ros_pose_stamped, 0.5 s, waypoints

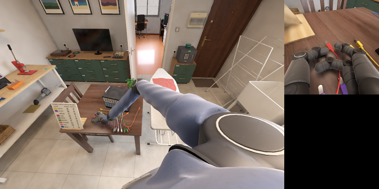R 958 44 765, 80 28 -53, 36 -93 5, 0, tips 0 -20 169, 15 17 178, -15 -25 119. Base. Camera 129 -49 1732, 61 -39 -69, -54 -84 0
pose: {position: {x: 0.9577, y: 0.0442, z: 0.7649}, orientation: {x: -0.858, y: -0.174, z: -0.478, w: 0.068}}
gripper: {position: 0.0000}
thumb: {thumb_x: 0.0000, thumb_y: -0.0203, thumb_z: 0.1686}
index: {index_x: 0.0152, index_y: 0.0167, index_z: 0.1783}
middle: {middle_x: -0.0152, middle_y: -0.0251, middle_z: 0.1189}
base: {forward: 0.0000, left: 0.0000, turn_left: 0.000}

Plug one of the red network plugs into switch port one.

pose: {position: {x: 0.9609, y: 0.0502, z: 0.7645}, orientation: {x: -0.858, y: -0.173, z: -0.478, w: 0.068}}
thumb: {thumb_x: 0.0000, thumb_y: -0.0197, thumb_z: 0.1683}
index: {index_x: 0.0152, index_y: 0.0161, index_z: 0.1783}
middle: {middle_x: -0.0152, middle_y: -0.0252, middle_z: 0.1193}
base: {forward: 0.0000, left: -0.0001, turn_left: 0.000}
